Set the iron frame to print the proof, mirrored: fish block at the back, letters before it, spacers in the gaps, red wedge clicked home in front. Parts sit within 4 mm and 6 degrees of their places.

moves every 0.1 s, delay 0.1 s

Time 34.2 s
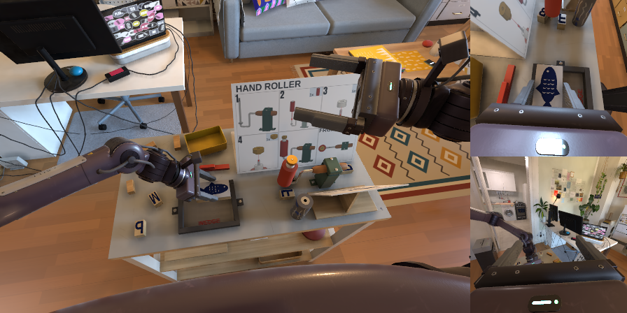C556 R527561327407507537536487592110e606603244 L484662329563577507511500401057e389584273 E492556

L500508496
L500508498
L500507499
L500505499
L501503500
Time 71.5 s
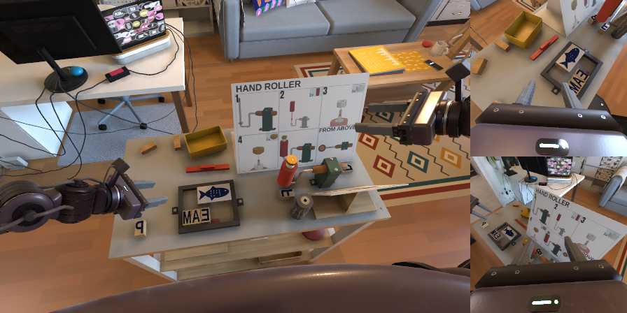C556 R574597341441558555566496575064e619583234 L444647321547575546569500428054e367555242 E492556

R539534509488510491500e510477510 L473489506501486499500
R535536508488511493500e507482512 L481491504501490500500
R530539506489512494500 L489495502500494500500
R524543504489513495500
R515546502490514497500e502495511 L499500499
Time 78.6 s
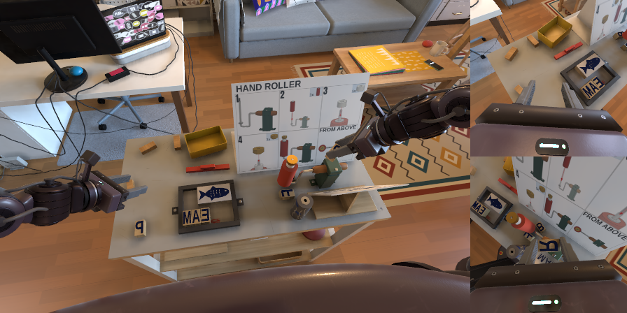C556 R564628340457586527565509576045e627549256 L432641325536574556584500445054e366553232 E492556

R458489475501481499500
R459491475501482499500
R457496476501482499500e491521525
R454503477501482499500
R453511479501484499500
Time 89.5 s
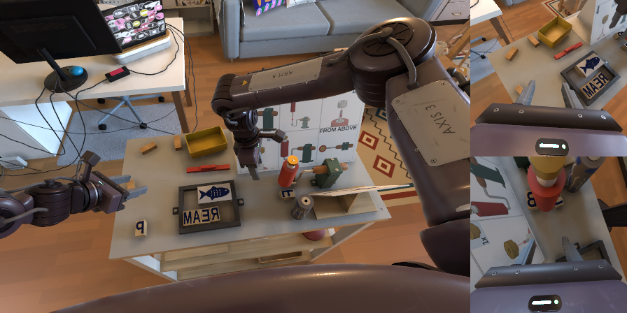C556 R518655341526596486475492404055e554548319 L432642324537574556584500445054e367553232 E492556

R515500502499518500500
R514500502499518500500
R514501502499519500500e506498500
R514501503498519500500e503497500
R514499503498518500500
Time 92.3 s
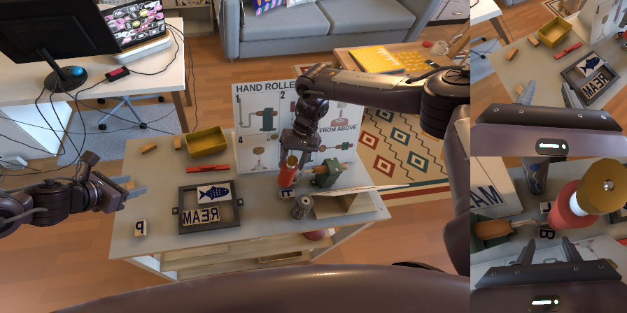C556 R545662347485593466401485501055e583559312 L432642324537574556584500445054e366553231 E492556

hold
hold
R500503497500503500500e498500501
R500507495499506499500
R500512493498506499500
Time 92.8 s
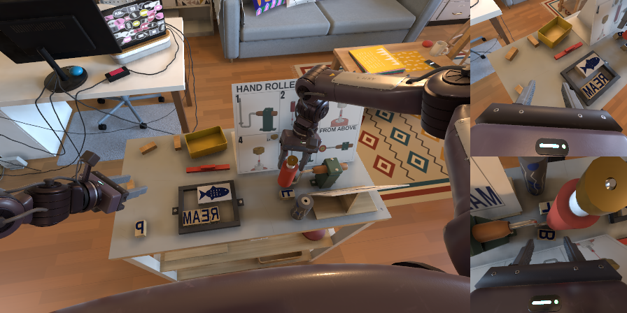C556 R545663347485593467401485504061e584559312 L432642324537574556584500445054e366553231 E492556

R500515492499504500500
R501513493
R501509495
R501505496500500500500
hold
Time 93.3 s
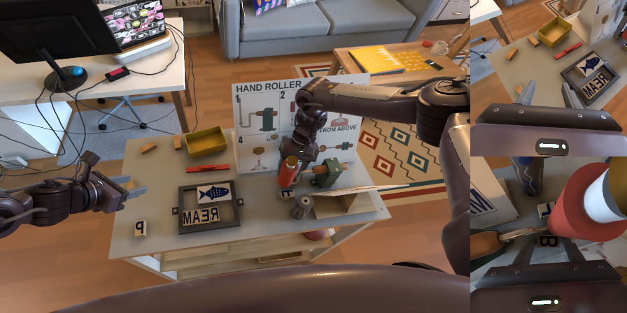C556 R545669344484593466401486509061e584563311 L432642324537574556584500445054e366553231 E492556

hold
R500499499500500500460
R500499499500500500460
R500499499500500500460
hold
R501500499500500500460
R501500499500500500490
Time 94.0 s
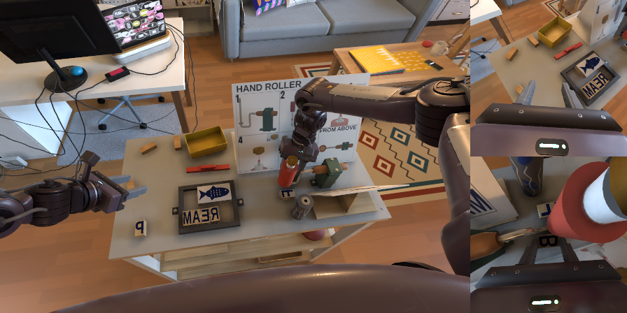C556 R544669344484592466401486509045e583563311 L432642324537574556584500445054e366553231 E492556

R501499499500500500490
R503494502501502500490
R504488506502504500500
R502486506502501500500
R498487504502497499500
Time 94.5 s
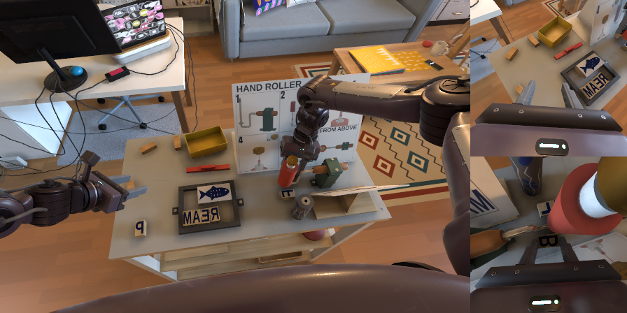C556 R545667345483593467402486512044e585562310 L432642324537574556584500445054e366553231 E492556

R491491501502490499500
R486494499502485499500
R485496498502483498500
R484496497502482498500
R484496497502482499500e477494508
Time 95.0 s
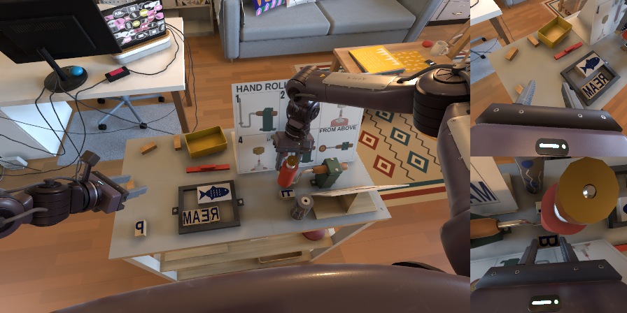C556 R540663347491594468401488491044e580559313 L432642324537574556584500446054e366553231 E492556

R485496497502483499500e477493508
R485496497502483499500e478495506
R484496496502482499500e478495505
R483496495502482499500
R483496492501482499500
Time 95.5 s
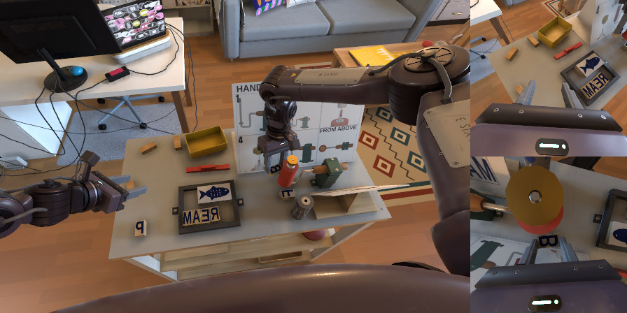C556 R531661346504596471410491458044e569555317 L432641324537574556584500445054e366553231 E492556

R483497489501482499500
R483497487501483499500
R483496484500483499500
R483496483500482499500
R482497481500482498500
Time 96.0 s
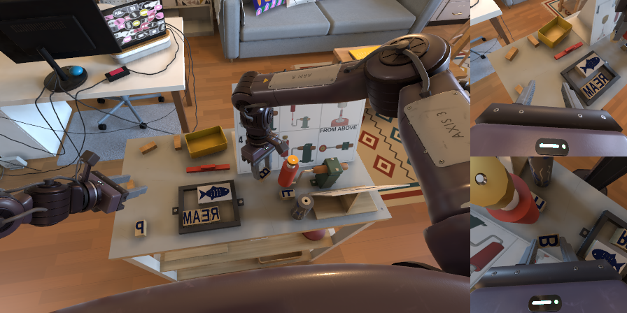C556 R521659340516596476429494430044e560552318 L432641324537574556584500445054e367553231 E492556

R481497479500483498500
R481497479500483498500e476494500
R482497479500482498500 Le500500504
R482496479500482498500e475497498
R481496480501483499500e478499498
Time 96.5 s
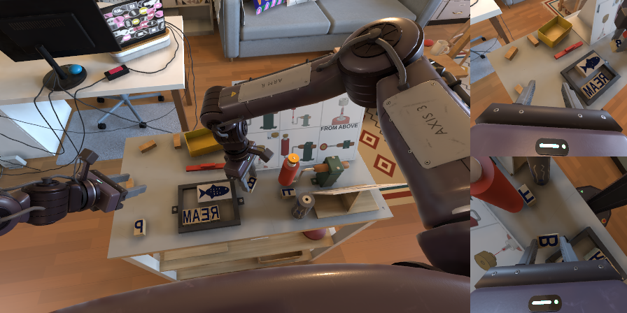C556 R510656329527595483457496410044e548548318 L432640324537575556584500446054e367553231 E492556

R482499479501483499500e475496496
R481496480501482498500e468489493
R481496480501483498500e469490492
R481497480501483499500e472494491
R482501481501484499500e474500491
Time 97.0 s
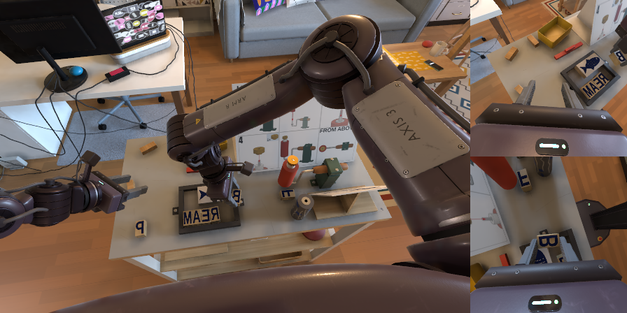C556 R498656319533594495490499401044e533546316 L432642324537574556584500445054e367553232 E492556

R485505484501486499500
R491509490501491499500
R496512495500495500500
R499508497
R501502499
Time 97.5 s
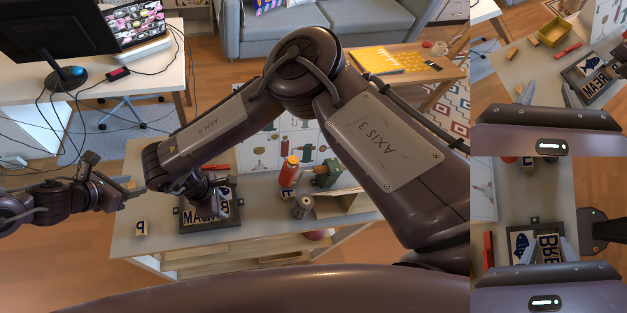C556 R491660312535593504512500401044e523548312 L432642324537574556584500445054e367553232 E492556

hold
hold
hold
R499505498501500500500
R498510498
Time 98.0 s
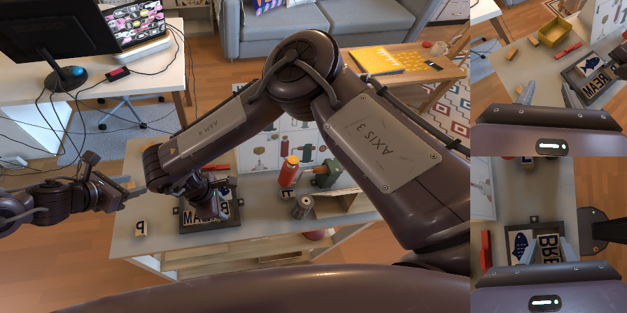C556 R491661312535594504512500401044e523548312 L432642324537574556584500445054e367553232 E492556

R499513498
R501514499
R501511499
R500506499
R499503498
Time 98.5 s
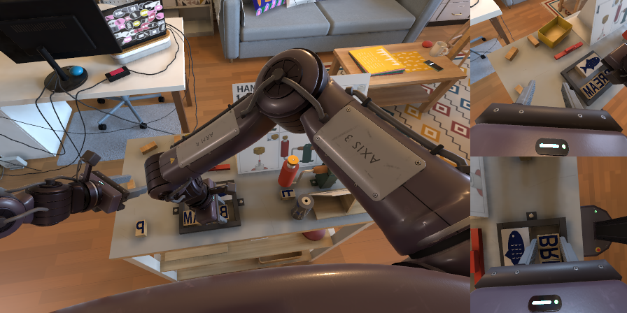C556 R490668312535593505512500401044e521553311 L432642324537574556584500446054e367553232 E492556

R499501499
R499502499
hold
hold
R499501498500500500510 L501499500500500500503
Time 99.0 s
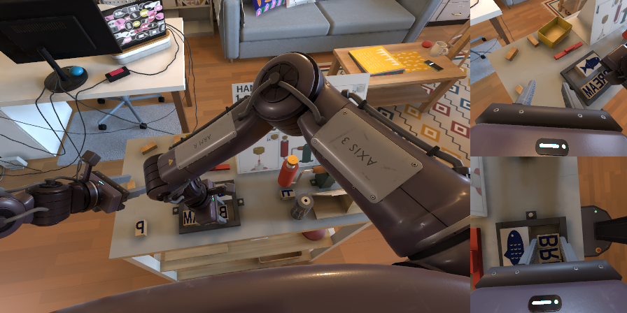C556 R489668312536593505512500401044e519554311 L432642325537574556584500445054e367553232 E492556

L501499499
hold
hold
hold
hold
hold
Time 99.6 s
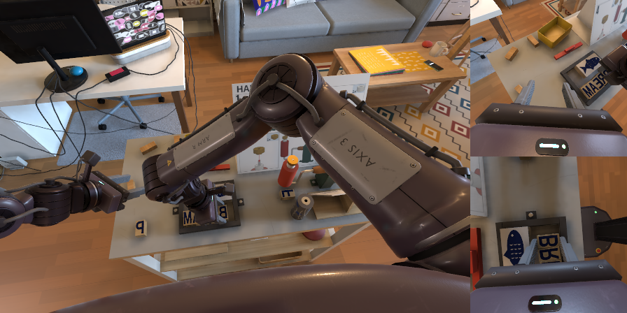C556 R489668312537593505512500401044e519554310 L432642324537574556584500445057e367553232 E492556

hold
R500499499 L500500500
R500490499 L497502501500503500500
R503480500500499502500 L494504503500507501500
R514481503500495502500 L490507505500511501500
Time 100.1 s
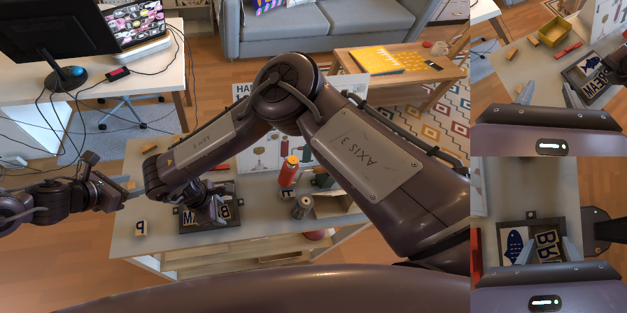C556 R489667312536593504512500401054e520553311 L432642325538574555583500444057e367553232 E492556

R524487504500489503500e523479510 L486509507499514501500
R524492503499485503500e519480507 L484510509499516501500
R518493501499483501500 L483511509499517501500
R513494500500481500500 L482512508499516501500
R512494499500481500500e512493503 L481512507499516501500
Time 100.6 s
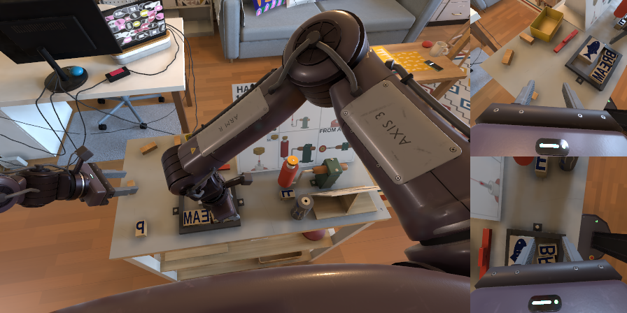C556 R498660313530595511533500406054e529543314 L423648329550576542565500424057e367554239 E492556

R513493499500482500500e517498505 L481511507499517502500
R514494499500482500500 L483511508499516502500
R515493501500481500500 L487513508500514501500
R516492502501481499500 L490517507500512501500
R517490503502482499500e519494503 L496516505500508501500
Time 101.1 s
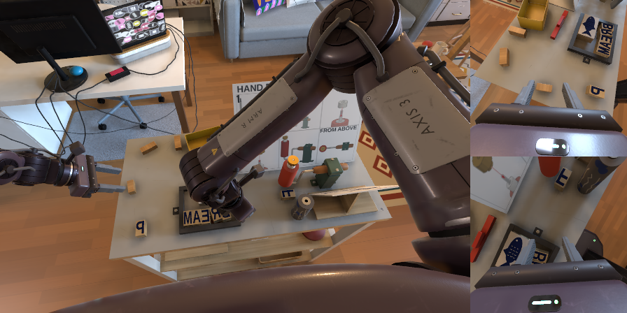C556 R505657313524595521565500424054e537538316 L413655334559577525539500408057e371554254 E492556

R517489504502482499500e522496503 L501513502500504501500
R520489506503482498500 L503507500
R521488508504482498500
R522487508504482498500e527490500
R521486508504482498500e540500502
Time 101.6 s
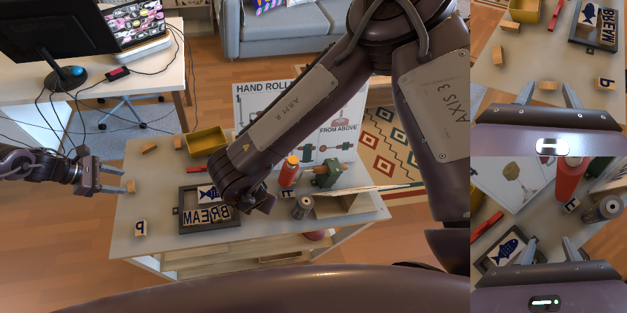C556 R515650316518593533588501452054e547532316 L413661336560578519531500405057e373557260 E492556

R522486509504482498500e548505500
R522487510505482499500e553507496
R522487509505482499500e559507490
R521486508505482499500e566509482
R521486508505482500500e573512471
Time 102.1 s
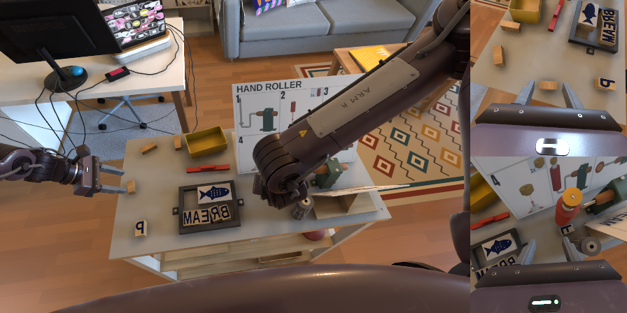C556 R527643322506589545599500485054e575533313 L412661336560578520531500405057e373557260 E492556

R521486508505482500500e576513458
R522486508505482500500e572511446
R521486508505482501500
R520486508505482502500
R518486508505482502500
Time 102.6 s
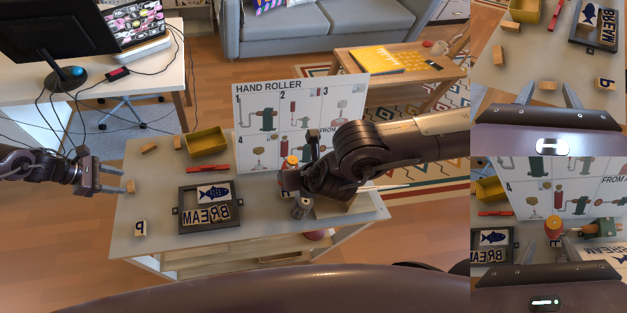C556 R538635327490584553598500519054e613540287 L412661336560578520531500405057e373557260 E492556

R517486507505482502500
R518486507505481502500e518533433
R520486507505481502500e508522445
R522487507504482502500e503511460
R520487507504483503500e500503474
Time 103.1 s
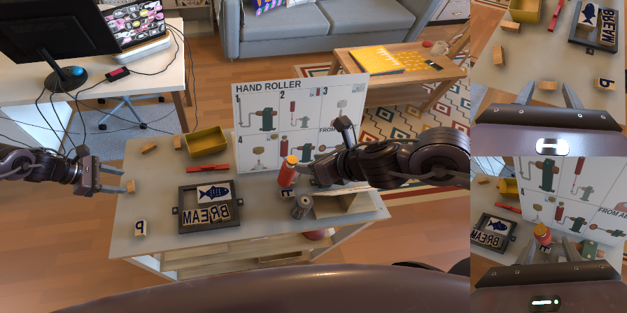C556 R548628331468579553586501552054e628555248 L412661336559578520531500405057e373557261 E492556

R518487507503484503500
R513490504502487502500
R509493502502491501500
R505496500501496501500
hold
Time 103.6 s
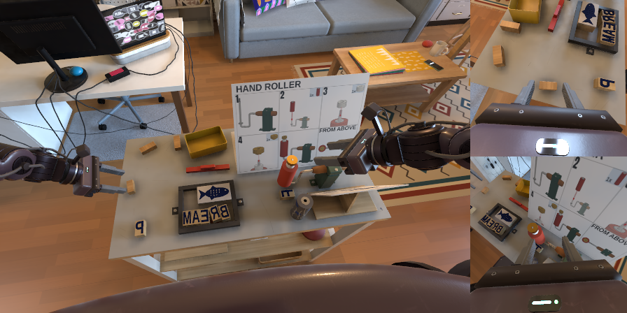C556 R557622334451574546569500573054e627557238 L412661336559578520531500405057e373557261 E492556

hold
hold
hold
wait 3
R499500498 L501499499
hold
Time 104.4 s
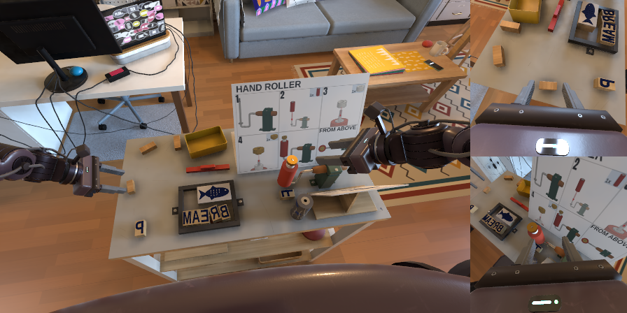C556 R557622335451574546568501573054e627557238 L412661336559578520531500405057e373557261 E492556

hold
hold
L502505500500499500500
L504511501
L506514501500499500500
L506513501
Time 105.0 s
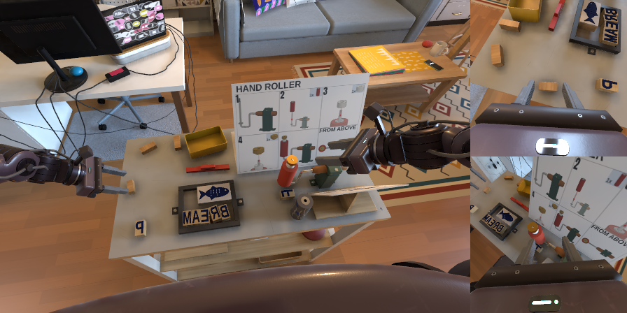C556 R557622334451574545568501573054e627557238 L413664337559578520532500405057e374558262 E492556

L505511500
L504507499
L501504499
hold
L500499499
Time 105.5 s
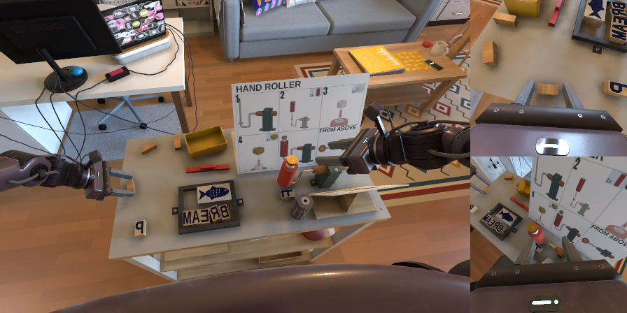C556 R557622334451574545568501573054e627557238 L415669337559578520533500405057e375561264 E492556

hold
L500499499500500501460
L500499499500500501460
L500499499500500500460
hold
hold
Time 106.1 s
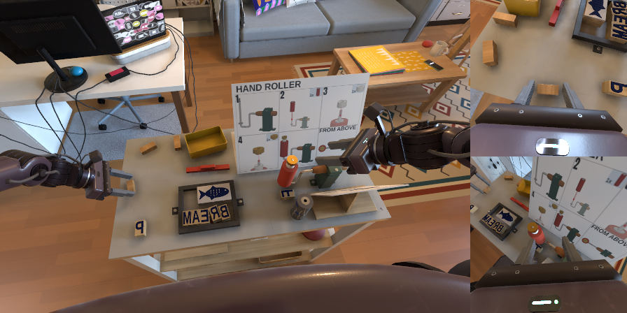C556 R557622334451574545568501573054e627557238 L415669337559578520533500405056e375561264 E492556

L500499499500500500460
L500498499500500500490
L499490498500500500490
L500483495500500500490
L515483491500501500500
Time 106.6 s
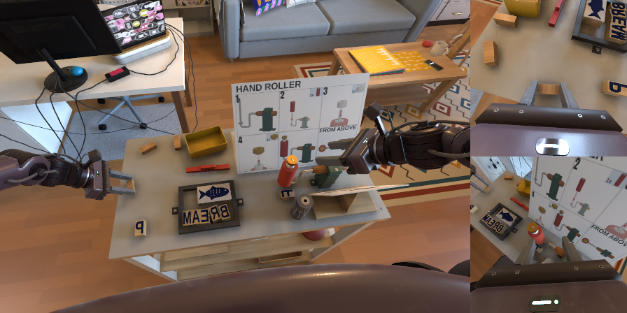C556 R557622334451574545568501573054e627557238 L415667337559578520533500405044e375560263 E492556

L533486488500503500500
L543490486500504500500
L548493487500503500500
L549495487500503500500
L548495487500504499500
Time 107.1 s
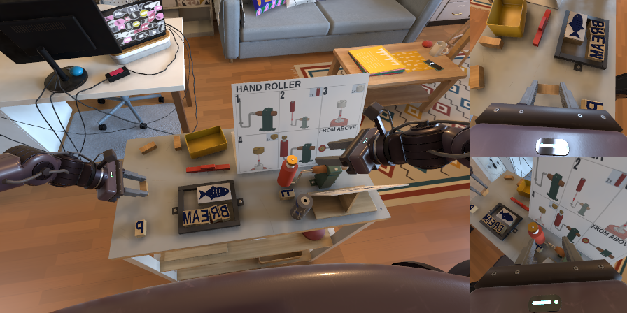C556 R557622334451574545568501573054e627557238 L432661331559579518528500404044e373558261 E492556

L548495487500504499500e507501515
L548495486500503500500
L548494486500503500500
L548495486500503500500
L548495487500503500500
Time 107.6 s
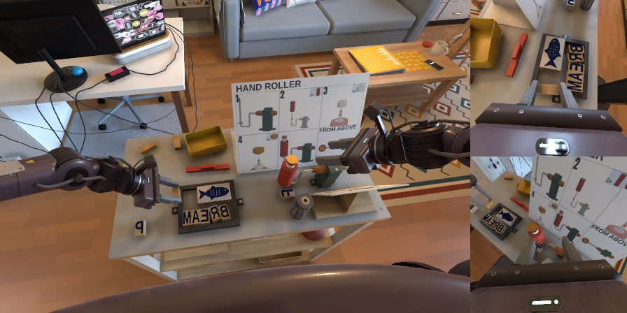C556 R557622334451574545568501573054e627557238 L459658323561578513522500402044e376559268 E492556

L548495487500504500500
L547495486500504500500
L546495487501503499500
L542499488501502499500e522507523
L536504489500502500500e524509522
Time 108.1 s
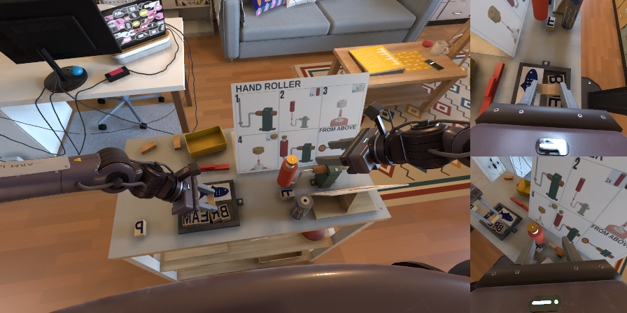C556 R557622334451574545568501573054e627557238 L486656316561578510515500401044e385563279 E492556

L522508493500502500500
L509511496
L502507498
L499502499
hold
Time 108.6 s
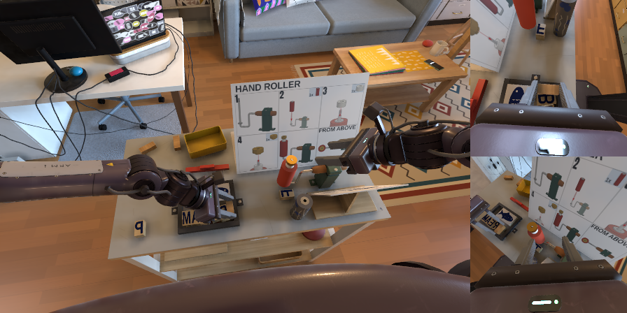C556 R556622334451574545568501573054e627557238 L497660313562578508513500401044e392567285 E492556

hold
hold
L504501499
L508502500500501500500
L506505500
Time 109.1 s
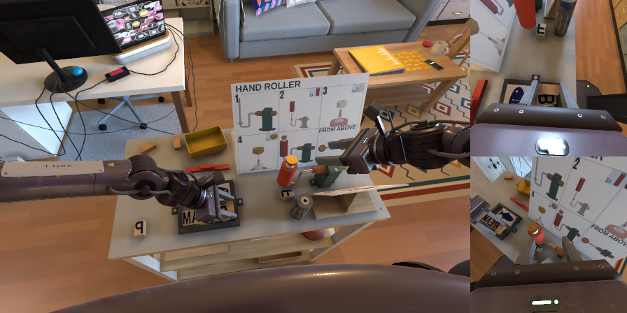C556 R557622334451574545568501573054e627557238 L498661313562578508513500401044e393568286 E492556

R499499499 L502507499
L500507498
L499505499
L497502499
L494500498
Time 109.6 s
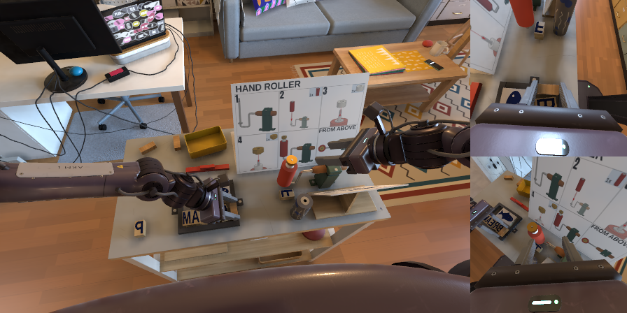C556 R556622334451574545568501573054e627557238 L500664313562578507512500401044e396570287 E492556

L493500498
L494500498
L494499498
L495499498
L496500499
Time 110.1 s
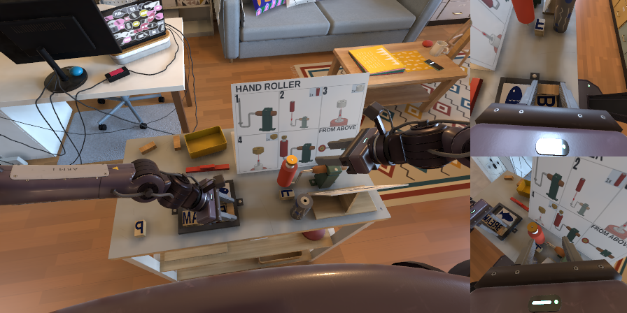C556 R556622334451574545568501573054e627557238 L497664313562578507512500401044e394569285 E492556

hold
hold
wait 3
L499499498
hold
hold
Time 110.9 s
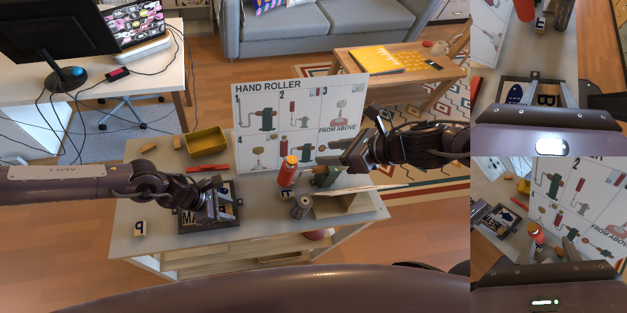C556 R557622334451574545568501573054e627557238 L496664313562578507512500401044e393569285 E492556

hold
L499500499
L499501499
L500503499
L500504499
L500505499
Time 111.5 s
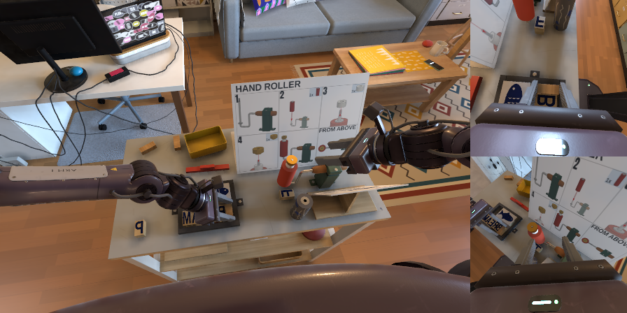C556 R557622334451574545568501573054e627557238 L496665313562578507512500401044e393570285 E492556

L499506499
L499505499
L499503499
hold
L499501499
hold
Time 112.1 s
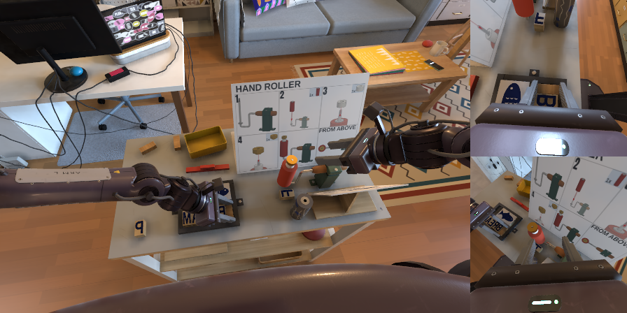C556 R557622335451574545568501573054e627557238 L496668313562578507512500401044e394571285 E492556

hold
L499501499500500500510
hold
hold
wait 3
L500495499
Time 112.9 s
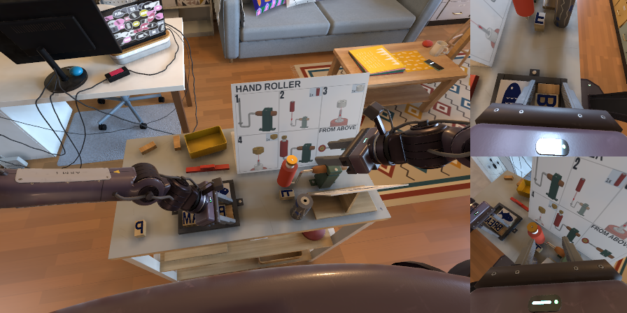C556 R557622334451574545568501573054e627557238 L496668313562578507512500401054e394571285 E492556

L499485499
L494481504501496499500
L486487510500489499500
L481493515500484500500
L479496518500482500500
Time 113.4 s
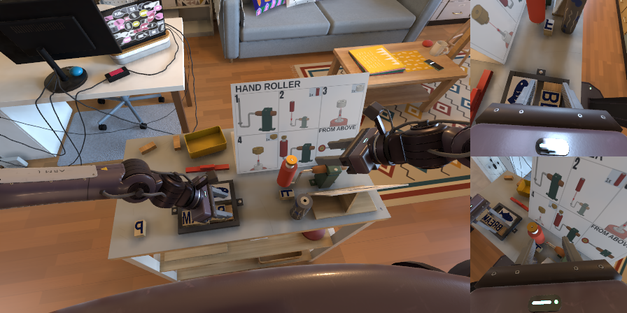C556 R556622334451574545568501573054e627557238 L492662316561578514523500403054e390569283 E492556

L479498519500482499500
L478498519501482500500
L478497519501482500500e493498492
L478497518500482499500
L477498518500482500500
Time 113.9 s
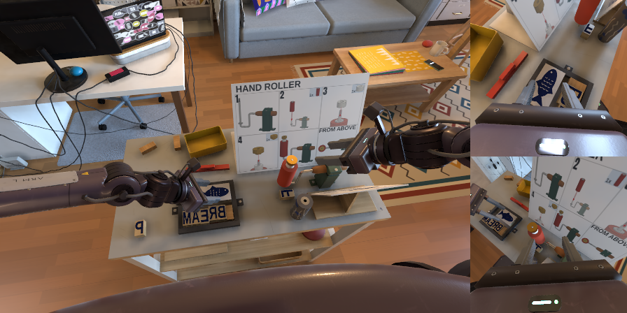C556 R557622334451574545568501573054e627557238 L481661327553578535555500416054e385568276 E492556

L477498518501482500500
L478498517501482500500
L477498517500482500500
L477497518500482500500
L477498517501482500500
